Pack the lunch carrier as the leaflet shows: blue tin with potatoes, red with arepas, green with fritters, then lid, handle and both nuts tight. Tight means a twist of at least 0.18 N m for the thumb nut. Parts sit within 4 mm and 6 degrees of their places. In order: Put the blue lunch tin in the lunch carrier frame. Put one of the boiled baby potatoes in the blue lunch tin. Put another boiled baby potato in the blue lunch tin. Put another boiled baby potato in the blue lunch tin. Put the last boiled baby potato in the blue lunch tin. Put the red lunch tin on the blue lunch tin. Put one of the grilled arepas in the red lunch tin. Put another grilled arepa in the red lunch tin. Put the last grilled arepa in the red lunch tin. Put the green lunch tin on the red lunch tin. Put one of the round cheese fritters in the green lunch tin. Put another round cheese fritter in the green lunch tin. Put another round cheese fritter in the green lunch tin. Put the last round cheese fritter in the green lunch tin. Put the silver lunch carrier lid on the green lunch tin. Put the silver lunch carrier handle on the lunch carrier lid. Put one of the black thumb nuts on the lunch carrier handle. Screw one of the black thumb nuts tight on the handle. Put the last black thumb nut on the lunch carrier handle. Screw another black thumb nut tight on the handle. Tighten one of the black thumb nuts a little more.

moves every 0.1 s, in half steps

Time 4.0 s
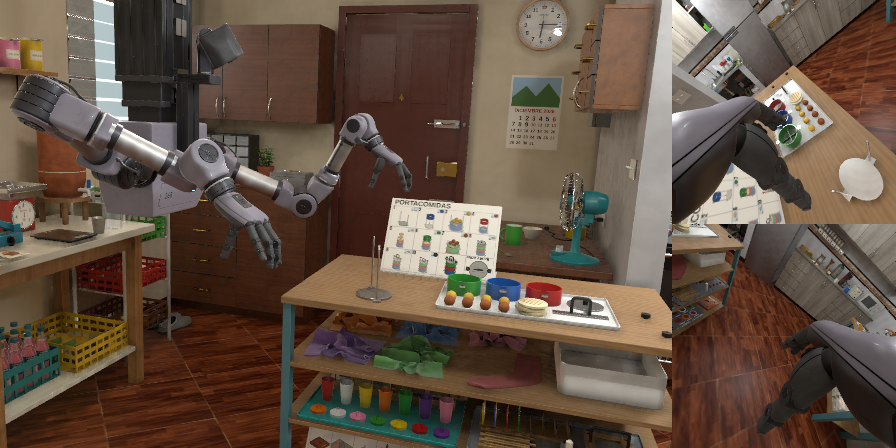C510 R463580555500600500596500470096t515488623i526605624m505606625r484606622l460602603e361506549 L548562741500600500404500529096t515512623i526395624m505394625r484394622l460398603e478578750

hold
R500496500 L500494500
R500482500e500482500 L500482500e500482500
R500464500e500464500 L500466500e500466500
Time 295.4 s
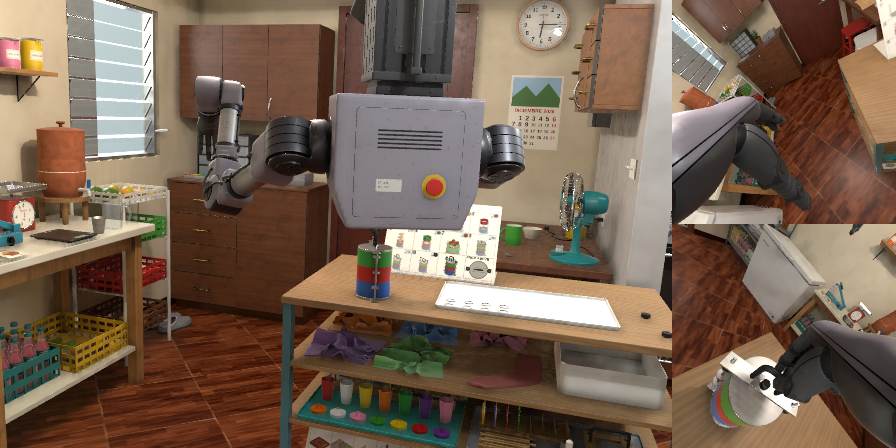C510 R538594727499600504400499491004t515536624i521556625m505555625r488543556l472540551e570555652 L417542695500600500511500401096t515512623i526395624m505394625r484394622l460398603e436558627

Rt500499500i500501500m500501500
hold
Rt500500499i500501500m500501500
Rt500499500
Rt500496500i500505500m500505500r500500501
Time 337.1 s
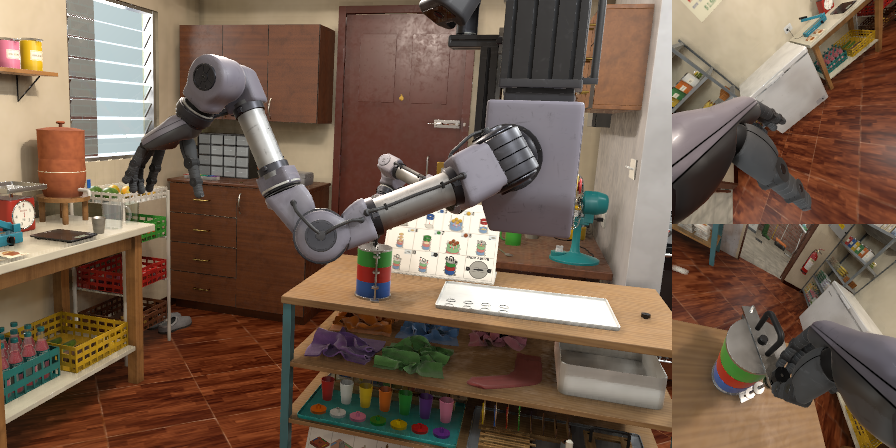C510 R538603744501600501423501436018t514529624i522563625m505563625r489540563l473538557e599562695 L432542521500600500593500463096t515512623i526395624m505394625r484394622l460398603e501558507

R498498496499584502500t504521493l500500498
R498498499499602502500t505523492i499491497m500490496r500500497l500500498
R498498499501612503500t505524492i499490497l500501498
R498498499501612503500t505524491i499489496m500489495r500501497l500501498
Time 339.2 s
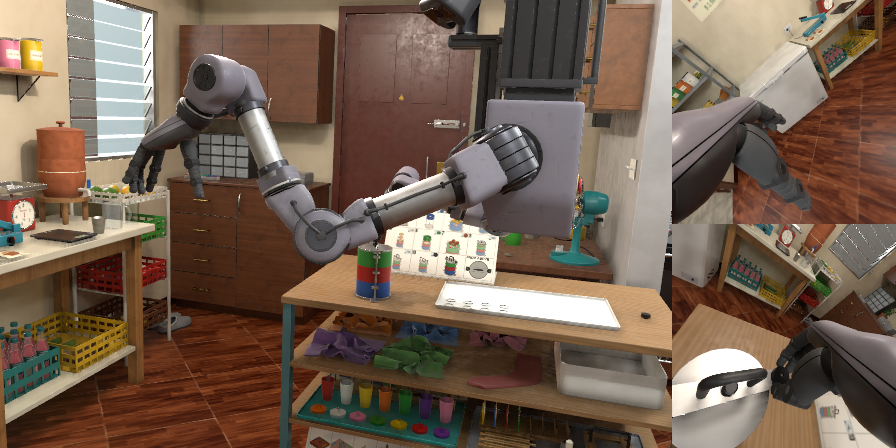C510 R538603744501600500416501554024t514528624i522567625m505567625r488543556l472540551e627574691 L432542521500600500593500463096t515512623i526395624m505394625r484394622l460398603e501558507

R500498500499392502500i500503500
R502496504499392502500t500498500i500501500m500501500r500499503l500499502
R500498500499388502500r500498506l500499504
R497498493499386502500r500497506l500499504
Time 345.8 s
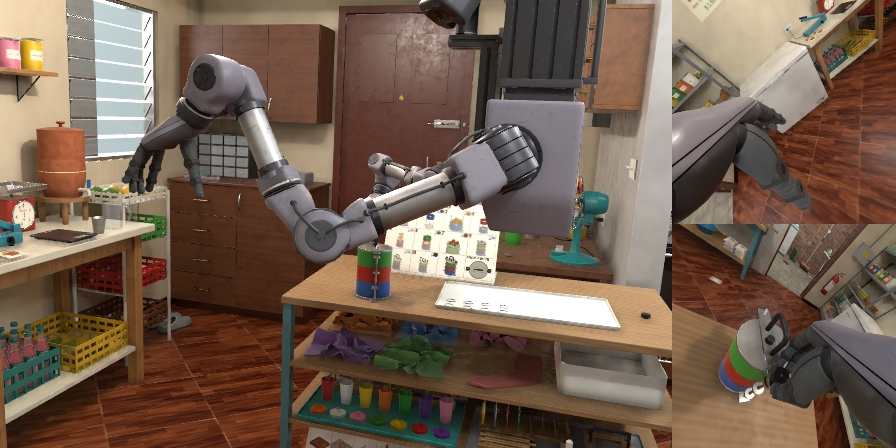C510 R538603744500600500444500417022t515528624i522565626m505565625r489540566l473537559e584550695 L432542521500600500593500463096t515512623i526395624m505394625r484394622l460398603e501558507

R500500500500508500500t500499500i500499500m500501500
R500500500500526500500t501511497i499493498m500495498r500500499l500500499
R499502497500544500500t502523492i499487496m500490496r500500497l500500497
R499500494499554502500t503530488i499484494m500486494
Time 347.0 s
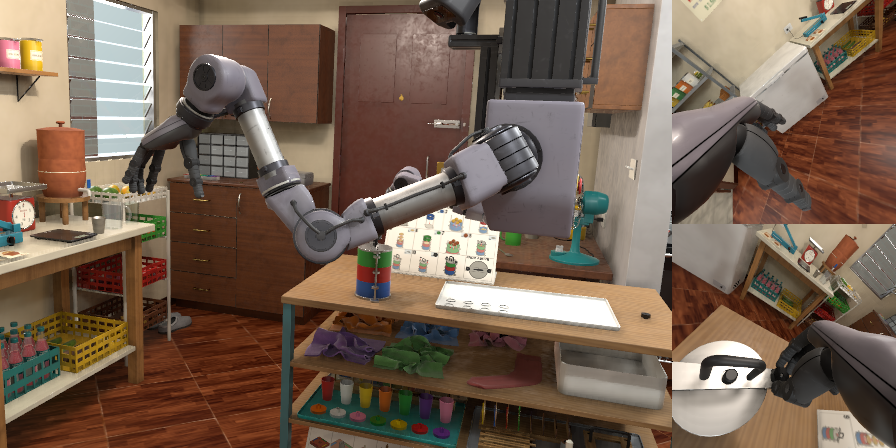C510 R538603744501600499416501554018t515530624i522564625m505563625r488541557l473538552e627573691 L432542521500600500593500463096t515512623i526395624m505394625r484394622l460398603e501558507

R498500499502612501500i499489497r500501499l500501499
R498500499503576499500
Rt503519493i499488496r500502499l500501499
Rt504519494m500491496l500501499
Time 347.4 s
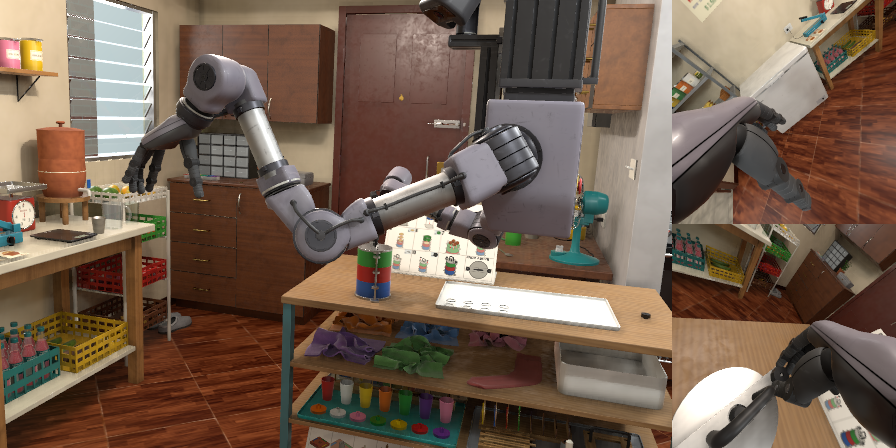C510 R538603743500600500456500590018t515531624i522564626m505563625r488542556l472539551e616584682 L432542521500600500593500463096t515512623i526395624m505394625r484394622l460398603e501558507

hold
Rt503516495i499490497m500493497
Rt501506498i500496499m500497499
Rt499500500i500501500m500501500
R498500499500498500500t500499500
R498500499500492500500i500501500m500501500
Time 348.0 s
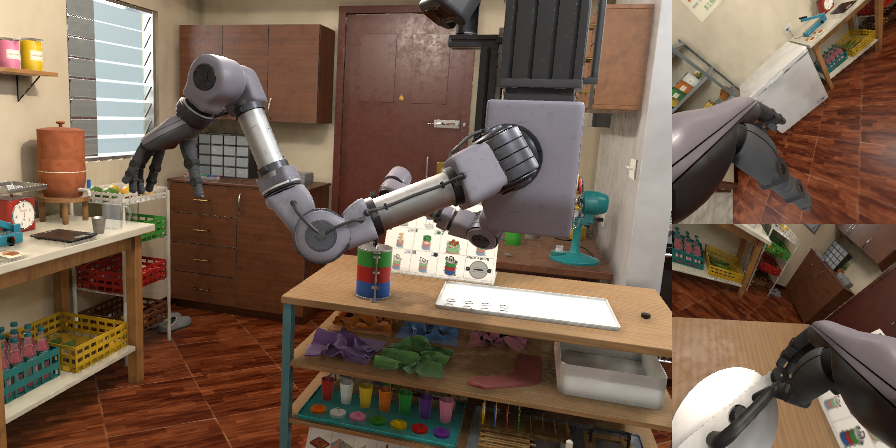C510 R538603743500600500455500589021t515529624i522566626m505564625r488543556l472540551e616584682 L432542521500600500593500463096t515512623i526395624m505394625r484394622l460398603e501558507

R500500500500456500500i500501500m500501500
R500500500500414500500t500498500i500503500m500503500
R502498501499392502500t500495500i500504500m500505500r500499503l500499502
R500496500497390501500m500505500r500498506l501498505
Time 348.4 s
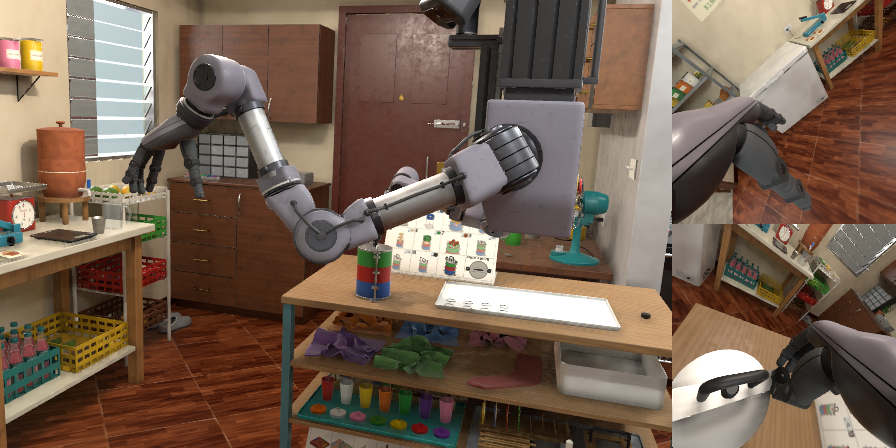C510 R538604743501600500417501556027t515526624i522569626m505568625r488543556l472540551e627574690 L432542521500600500593500463096t515512623i526395624m505394625r484394622l460398603e501558507

R501496503499390502500m500502500r500497507l501498506
R501498503499392502500r500498506l500499505
R500498500499386502500r500499504l500500504
R497496493499386502500
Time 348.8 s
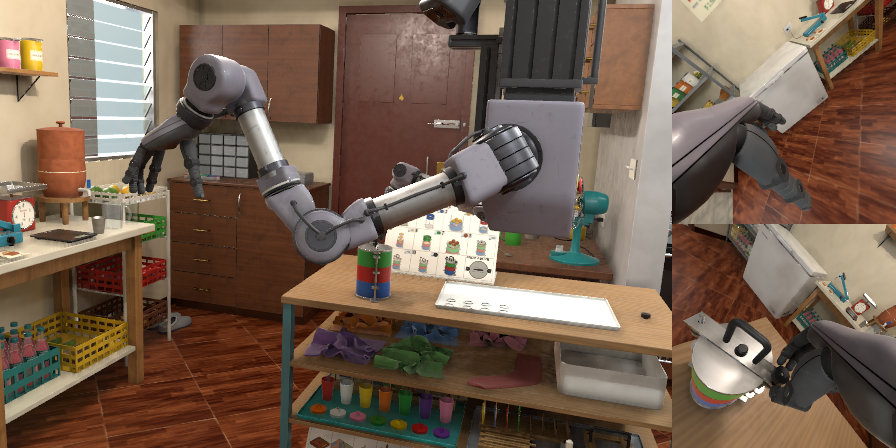C510 R538604744501600501402501480031t515523624i523570626m505570625r489540564l473538558e619567695 L432542521500600500593500463096t515512623i526395624m505394625r484394622l460398603e501558507

R497496493499404502500
R499498497497430501500r500500501
R501500503498448499500
R501502506501456498500
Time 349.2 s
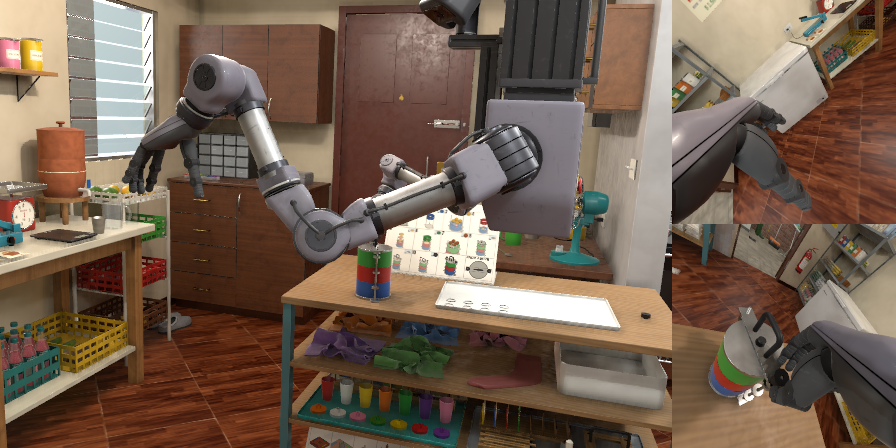C510 R538603743499600500427499432031t515523624i523570626m505570625r489540566l473538559e597561695 L432542521500600500593500463096t515512623i526395624m505394625r484394622l460398603e501558507

R501502506501456498500
R502500501499464497500
R499498497499478497500
hold
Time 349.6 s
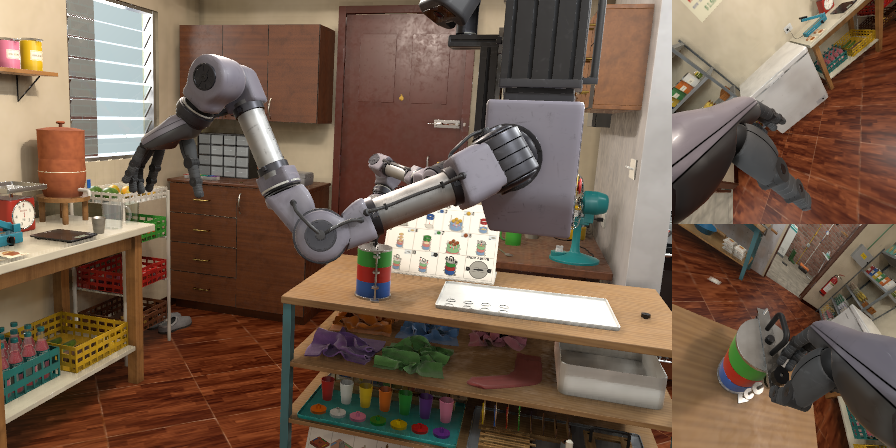C510 R538603744499600500445499416031t515523624i523570626m505570625r489540566l473538559e583548695 L432542521500600500593500463096t515512623i526395624m505394625r484394622l460398603e501558507

hold
hold
R500500500500502500500t500502500i500496500m500497500
Rt500506500i499494500m500495500
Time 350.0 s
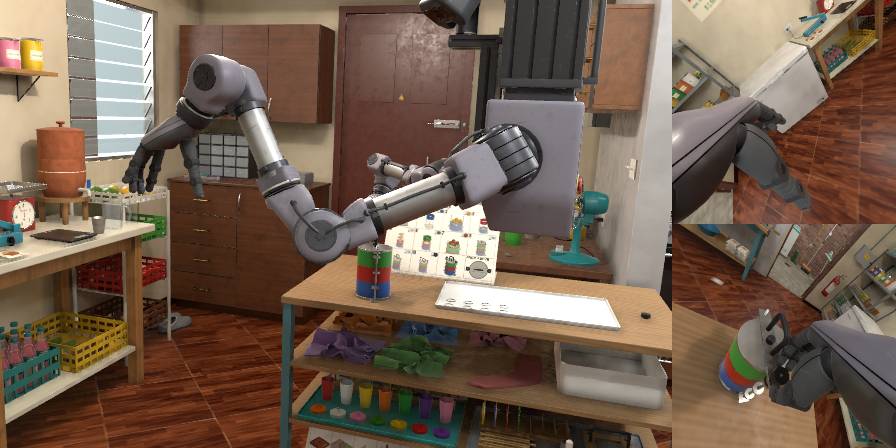C510 R538603744500600500446500416030t515524624i522569626m505569625r489540566l473538559e582548695 L432542521500600500593500463096t515512623i526395624m505394625r484394622l460398603e501558507

R502500501500504500500t500509500i499494500
Rt500504500i499494499m500495500
R500500500500504500500t500498500i500498499m500495500
R499500497500506500500t501506499i500495499m500497499
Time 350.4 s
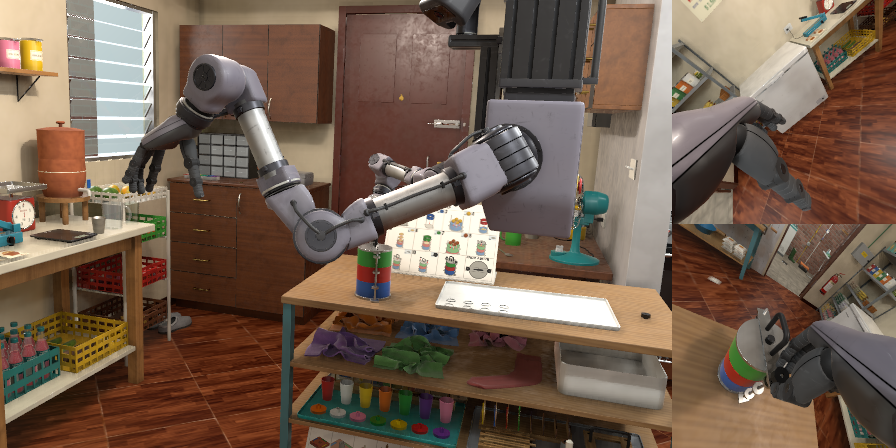C510 R538603744500600500444500417021t515527624i522564625m505564626r489540566l473538559e584550695 L432542521500600500593500463096t515512623i526395624m505394625r484394622l460398603e501558507

R501500498500526500500t502520494i499490497m500493496r500500498l500500498
R501500498500546500500t503531488i499486495m500489494r500500497
R499500494500556500500i499486495m500488494r500500497l500500498
R498498496499564502500t504527489i499486495r500500497l500500498
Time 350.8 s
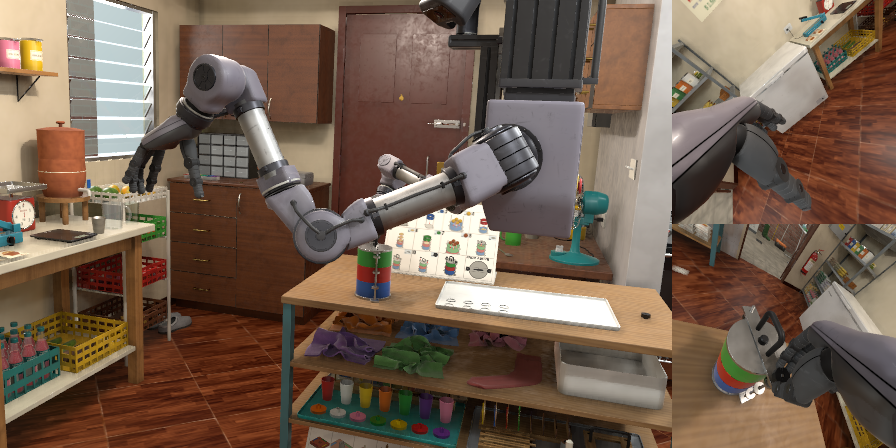C510 R539604743501600501424501436017t514531624i522562625m505564625r489540563l473538557e599562695 L432542521500600500593500463096t515512623i526395624m505394625r484394622l460398603e501558507

R497498498499586502500t505526490r500500497l500500498
R498500499499604502500i499487496m500488495r500500497l500500498
R497498501501610503500t504524491i499488496r500500497l500500498
R497498501501612503500t504522492i499489496m500490496r500501497l500501498
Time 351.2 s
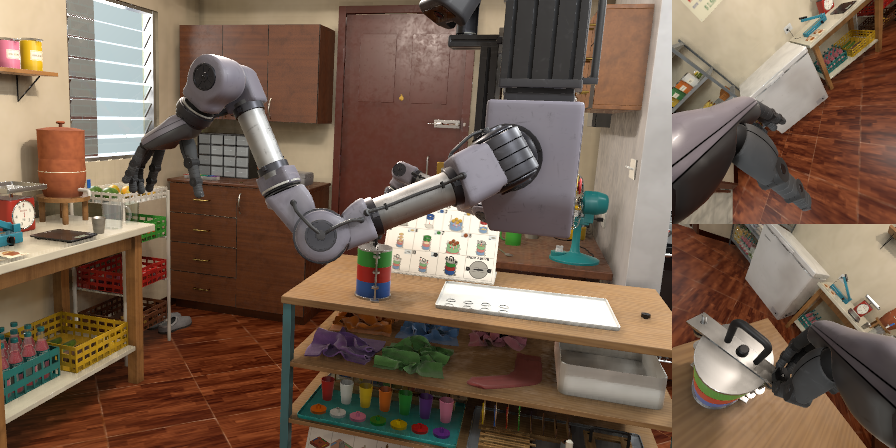C510 R538604743502600500400502499017t514531624i522563625m505564625r489540559l473538555e623567695 L432542521500600500593500463096t515512623i526395624m505394625r484394622l460398603e501558507

R497498501501612503500t504521493i499489497l500501498
R499498502501616503500t504520493r500501498l500501498
R499500502502614501500r500501499l500501498
R499500502502610501500t503519494m500491497r500501499
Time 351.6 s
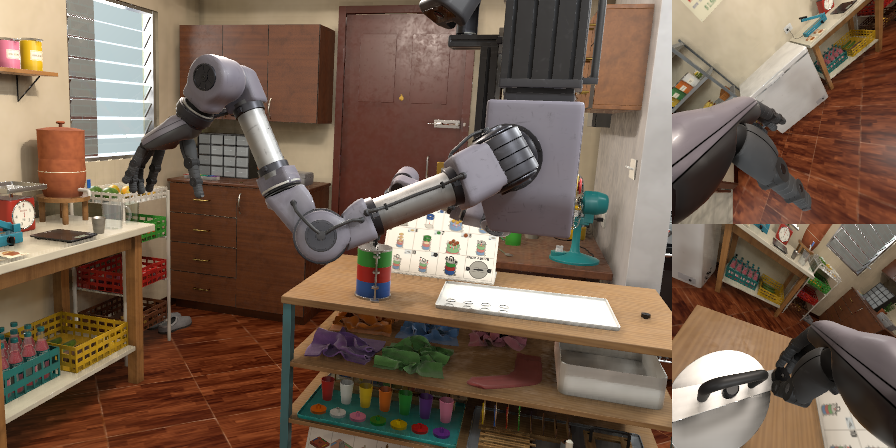C510 R538604743500600499430501571018t515531624i522563626m505564625r488541557l472539552e624578688 L432542521500600500593500463096t515512623i526395624m505394625r484394622l460398603e501558507

R500500500503572499500i499489497r500502499l500501499
R500500500t503518494
R502500501501506498500
hold
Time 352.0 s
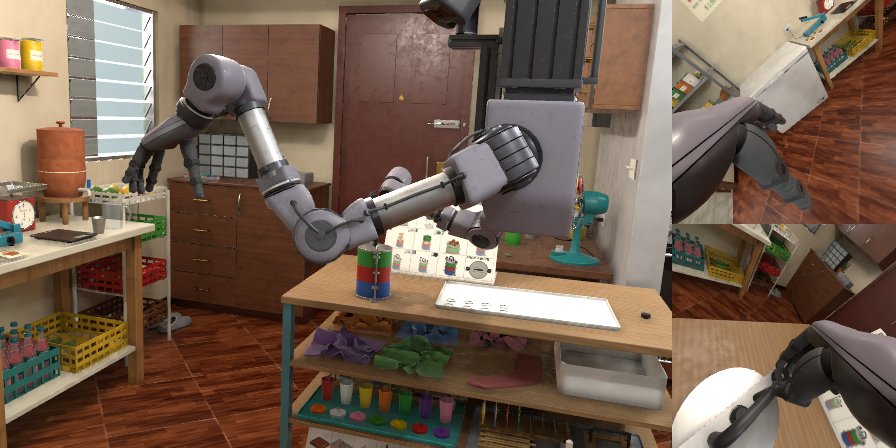C510 R538603743499600500456500590018t515531624i522563626m505564625r488543556l472540551e616584682 L432542521500600500593500463096t515512623i526395624m505394625r484394622l460398603e501558507

Rt503517495i499490497
R500500500t502517495
hold
Rt501509498i500495499m500496499
R500500500500498500500t500501500i500501500m500500501
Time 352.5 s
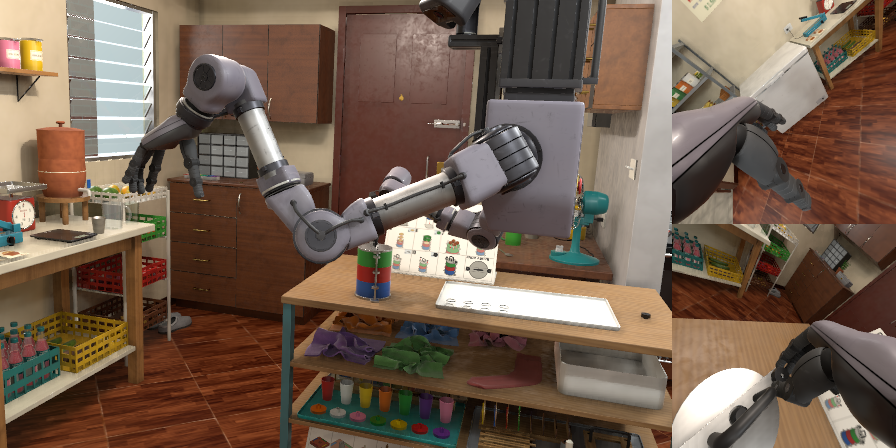C510 R538603743500600500456500590018t515530624i522563626m505564625r488543556l472540551e615584682 L432542521500600500593500463096t515512623i526395624m505394625r484394622l460398603e501558507

Rt500500499m500501500
R500500500500496500500t500500499i500501500
R502500501500472500500t500500499i500501500m500501499
R502500501500430500500t500499500i500501500m500501500
